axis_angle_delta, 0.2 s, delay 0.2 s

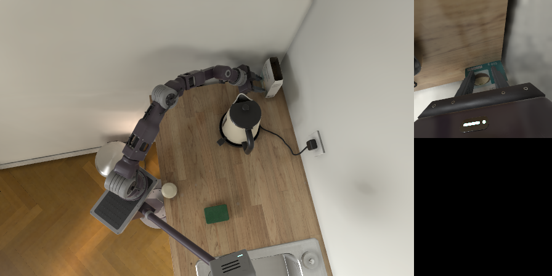R 784 -190 41, 50 -49 -71, 71 70 2, 45. Camera 243 -287 1127, 18 14 -97, 57 -82 -1

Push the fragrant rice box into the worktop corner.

position: 2.0 -1.9 0.0; rotation: 0.00 -0.81 0.58 0.6
